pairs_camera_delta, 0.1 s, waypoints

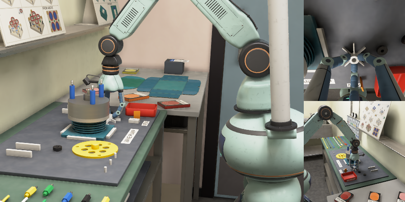R -152 47 1553, -4 97 25, 65 -16 74, 19, tips 0 -19 147, 16 8 147, -14 8 147. Base. Camera 465, 3 -97 -24

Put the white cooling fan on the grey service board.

position x=+0 y=+0 z=+0 grip=+1 thumb thumb_x=+0 thumb_y=-1 thumb_z=+0 index index_x=+2 index_y=+1 index_z=+0 middle middle_x=-2 middle_y=+1 middle_z=+0 | base forward=+0 left=+0 turn_left=+0.0
